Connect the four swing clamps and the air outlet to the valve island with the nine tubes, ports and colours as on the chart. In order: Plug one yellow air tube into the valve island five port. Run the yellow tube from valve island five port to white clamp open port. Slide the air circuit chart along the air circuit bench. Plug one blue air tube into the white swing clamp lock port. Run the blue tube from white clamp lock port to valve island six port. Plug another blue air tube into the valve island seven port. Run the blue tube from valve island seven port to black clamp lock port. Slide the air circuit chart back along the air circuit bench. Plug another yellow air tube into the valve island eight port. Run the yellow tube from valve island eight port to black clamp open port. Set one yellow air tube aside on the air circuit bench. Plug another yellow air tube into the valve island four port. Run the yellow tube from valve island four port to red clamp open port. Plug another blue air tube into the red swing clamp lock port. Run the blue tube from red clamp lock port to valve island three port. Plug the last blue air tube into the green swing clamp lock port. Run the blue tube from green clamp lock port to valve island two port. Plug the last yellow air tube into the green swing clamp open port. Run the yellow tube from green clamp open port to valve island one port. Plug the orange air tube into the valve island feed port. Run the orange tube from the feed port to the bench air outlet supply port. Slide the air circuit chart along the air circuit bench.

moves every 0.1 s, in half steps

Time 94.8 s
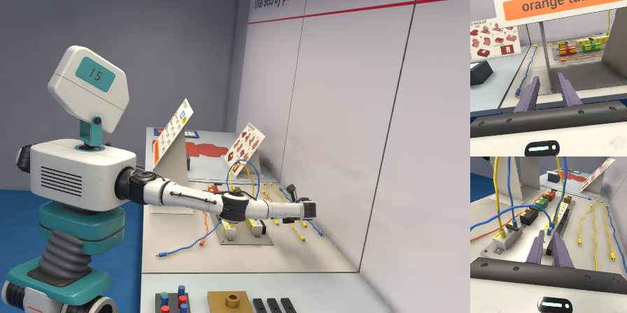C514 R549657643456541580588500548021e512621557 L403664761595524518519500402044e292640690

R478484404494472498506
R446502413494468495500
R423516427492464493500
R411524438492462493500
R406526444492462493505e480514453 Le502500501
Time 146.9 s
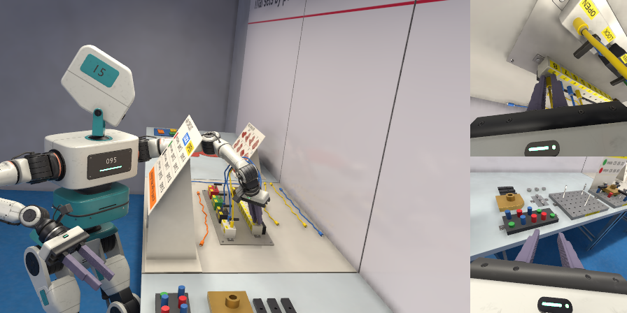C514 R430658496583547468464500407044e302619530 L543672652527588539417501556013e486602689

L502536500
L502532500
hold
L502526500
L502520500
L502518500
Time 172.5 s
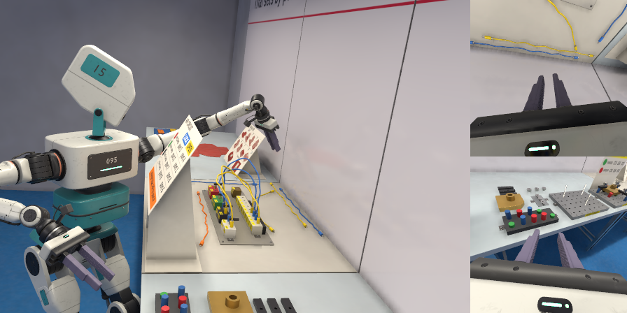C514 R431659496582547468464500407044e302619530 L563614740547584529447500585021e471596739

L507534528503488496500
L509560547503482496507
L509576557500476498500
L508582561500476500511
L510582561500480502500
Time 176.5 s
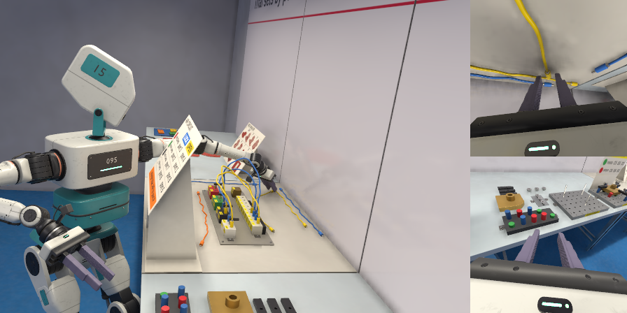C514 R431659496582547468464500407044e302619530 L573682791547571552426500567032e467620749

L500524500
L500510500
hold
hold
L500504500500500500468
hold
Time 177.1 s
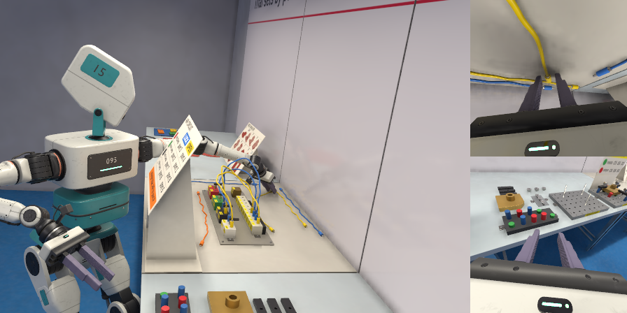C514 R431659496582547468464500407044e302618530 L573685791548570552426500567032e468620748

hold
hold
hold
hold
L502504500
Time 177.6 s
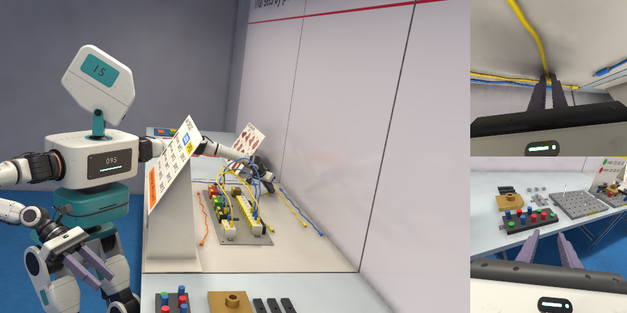C514 R431659496582547468464500407044e302619530 L573685791548570553426500567013e468620749

hold
hold
L502478500
L500450502
L492428509503500496500
L485420515507498493500
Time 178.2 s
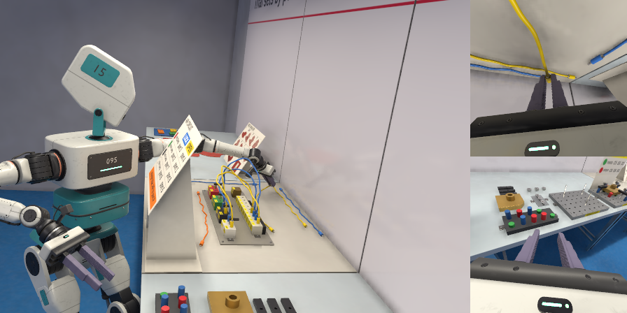C514 R431659496582547468464500407044e302619530 L572673792549569553426500567013e465619751

L477412524512498490500
L469404531517496487500
L466400536520496484500
L466398536520496484500
L466398536517496485500e465522520
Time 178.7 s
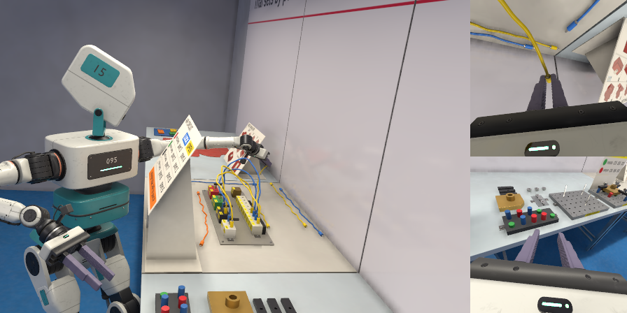C514 R431659496582547468464500407044e302619530 L564650800555555563425500566013e453623761

L465398534517496485500e470522516
L465400534519496486500e473520513
L465400534519496486500
L467398534519496486500
L465398534519496486500
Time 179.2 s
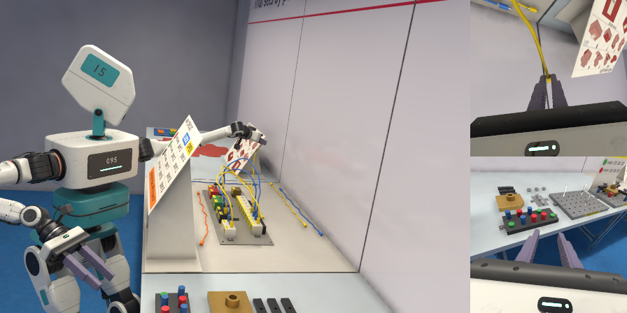C514 R431659496582547468464500407044e302618530 L554622809559537572423500564013e446628764

L465398532519496486500
L465400534519496486500e475482513
L465400534519496486500e468464518
L465398530519498486500e466460518
Re500500500 L465396530519498486500e467458514
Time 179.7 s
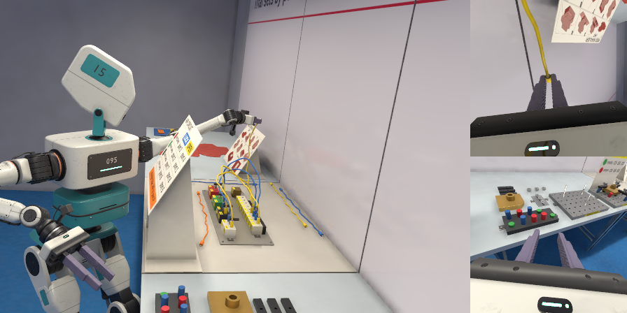C514 R431659496582547468464500407044e302619530 L544591819561514578421500561013e439622768

L463396529519498486500e467456510
L461398531519496486500e464458509
L463400529519496486500e468454506
L471416525515498487500e475458503
L478438518512500490500e479470502
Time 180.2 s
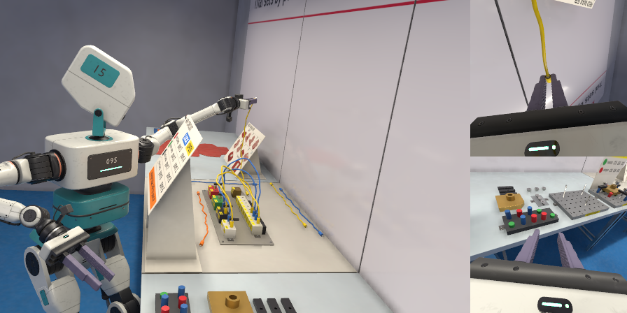C514 R431659496582547468464500407044e302619531 L535568826559496581419500559013e431610770

L488466510e487484502
hold
hold
hold
hold
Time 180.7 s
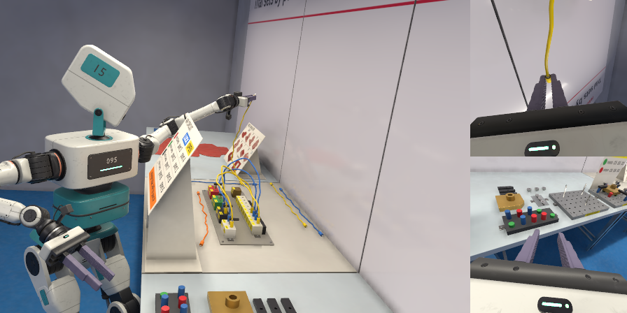C514 R431659496582547468464500407044e302619530 L534564827559492580419500559013e430608770

hold
hold
hold
hold
hold
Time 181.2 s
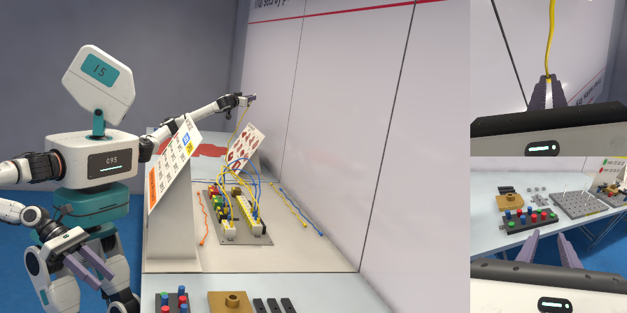C514 R431659496582547468464500407044e302619530 L534564827559492580419500559013e430608770

hold
hold
hold
L480510486495490503500e496488499
L459522471491480506500e486466497
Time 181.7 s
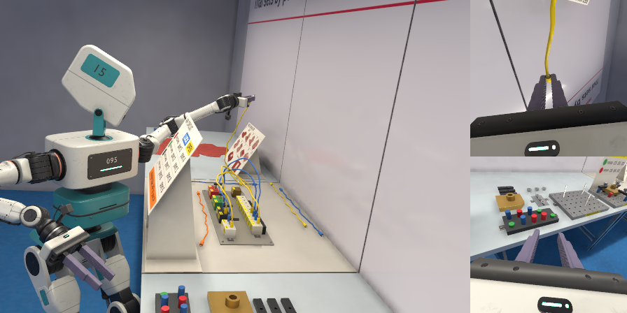C514 R431659496582547468464500407044e302619530 L533565826557494582418500557013e429607770

L445530460486472507500e481452494
L435534456484468509500e488446489
L434538452482466509500e493442484
L432538452480466508500e502442480
L433536450478466506500e505442476
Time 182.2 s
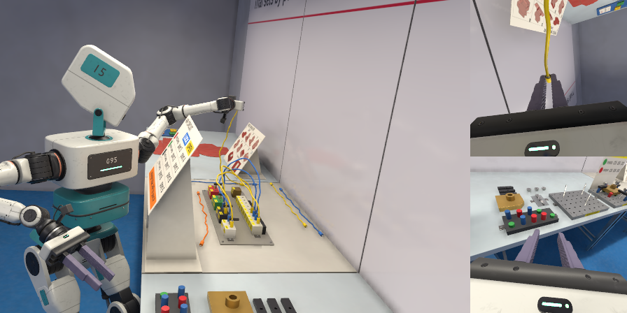C514 R431659496582547468464500407044e302619530 L516574814532510594405500532013e426593767

L433538450479466504500e507442473
L431540449479464504500e508446471
L431540449479464502500e508450471
L432542454482464500500e506452471
L431548456482464500500e498440461
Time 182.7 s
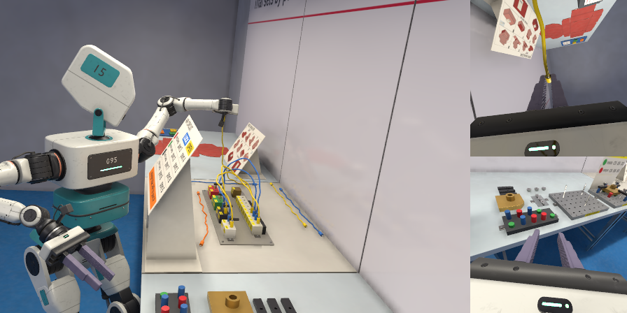C514 R431659496582547468464500407044e302619530 L495586800497528596400500497013e427579759

L431552460482464500500e494430450
L430552461482464498500e494434448
L432556464482464496500e497450454
L433562468485464495500e499464463
L434566472485462495500e501476474
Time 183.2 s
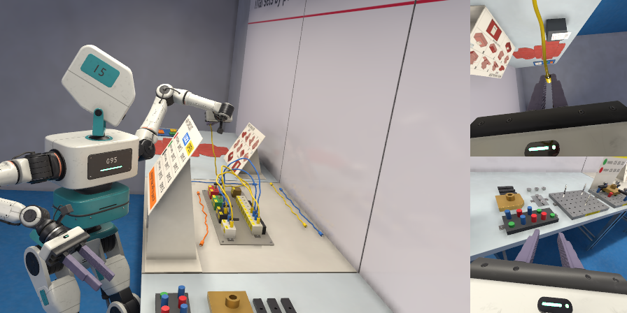C514 R431659496582547468464500407044e302619530 L477602790468542585407500464013e425564747

L434568474487462495500e503486484
L435570479489462496500e502492490
L435572481489464494500e500502502
L435574481491464494500
L436576481491462494500
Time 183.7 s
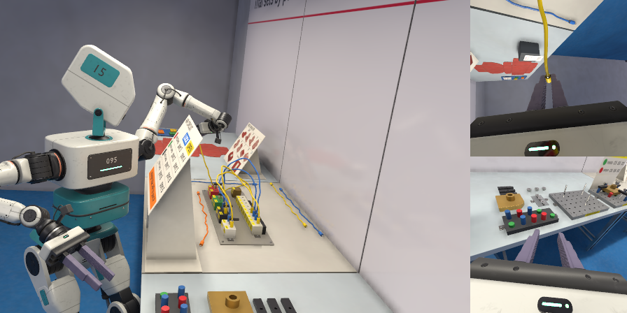C514 R431659496582547468464500407044e302619530 L459621784444551565424500435013e425563746

L438574481491462492500e499504504
L438574481491462492500e496498499
L437572479494464491500
L439574480494464491500
L441574480494462491500
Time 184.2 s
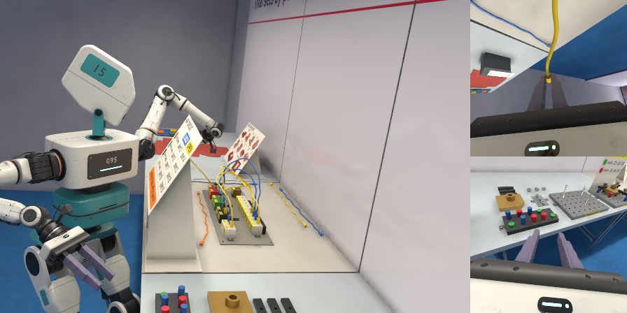C514 R431659496582547468464500407044e302619530 L441642779429559539452500412013e423565749

L443574480494462491500
L443574480496464491500
L443574480498464489500
L443574480498464489500
L443572480498464489500
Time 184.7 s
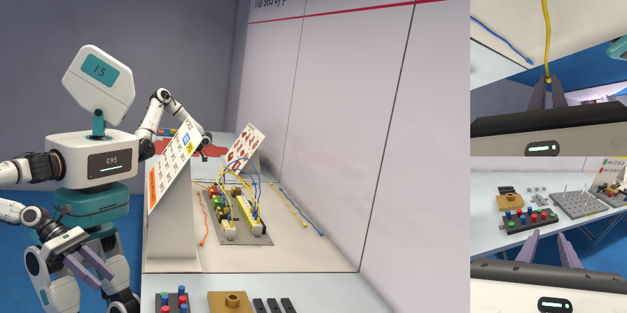C514 R431659496582547468464500407044e302619530 L425662774426566511485500401013e418570755

L446572483498466489500
L450570484500472490500
L462564488501482494500
L471556492501490496500e493522515
L478550496e497522516
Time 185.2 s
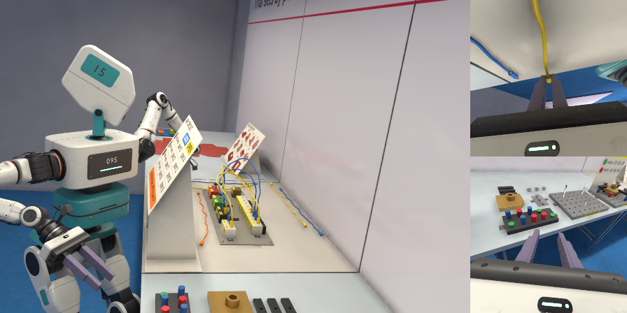C514 R431659496582547468464500407044e302619531 L415678771429570497505500400013e414575759

L482544496500500498519
L490526498500500500500
hold
hold
hold
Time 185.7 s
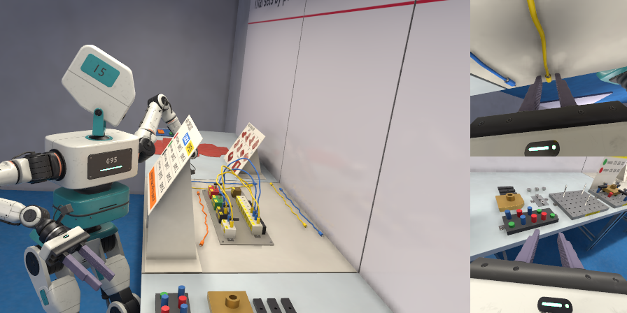C514 R431659496582547468464500407044e302619530 L412684770429571496505500400032e415578761

hold
L500496500
L504472499
L508448500
L508438502
L508444502
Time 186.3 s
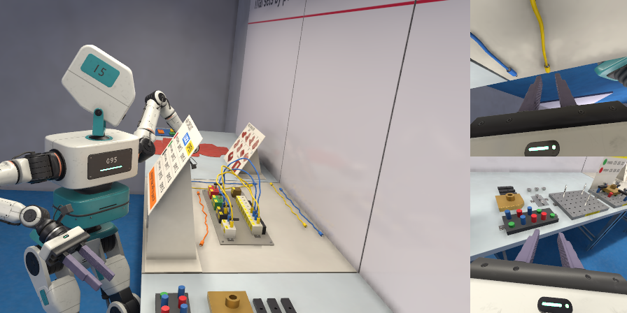C514 R431659496582547468464500407044e302619530 L414675770429571497505500400032e412573757

L506468501
L502490500
hold
hold
L534504495500500490500
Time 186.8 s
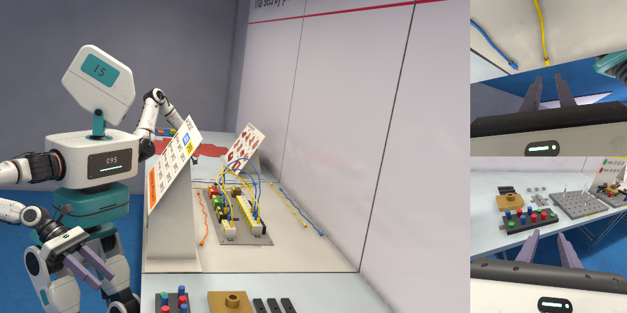C514 R431659496582547468464500407044e302619530 L414671770429571496505500400032e411571756

L570506488500498478500e493508505
L595506484502498470500e491510506
L606504480503498464500e491508506
L609498477504498462500
L603492476502500462493
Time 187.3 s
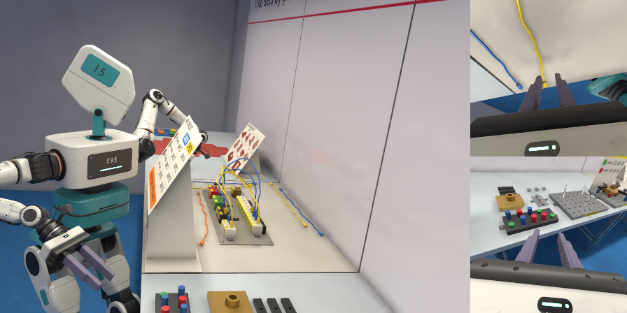C514 R431659496582547468464500407044e302618530 L439672766452588497506500400032e409572757

L593488472502502462500e473510505
L586484470502502462487e458530518
L580478469502504462500e447556532
L574474468502504462485e451562531
L570472465502504462500e463554523
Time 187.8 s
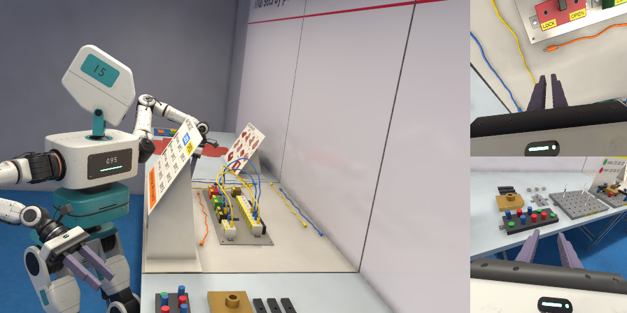C514 R431659496582547468464500407044e302619530 L462666757486599500504500400013e399582762

L573470464500504461495e473556523
L580472465500504461500e492574531
L588474467499504463494e513586535
L600478469501502464500e536584532
L611480473501500464500e549558522
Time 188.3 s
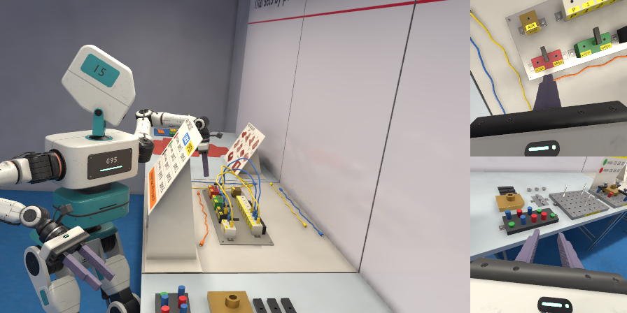C514 R431659496582547468464500407044e302619530 L485659748521598500500500400000e400602770

L617486479500500467500e559528512
L617492485500498471500
L616500491501496476500
L615504495500494480500e572494496
L615508499501494484500e577500493
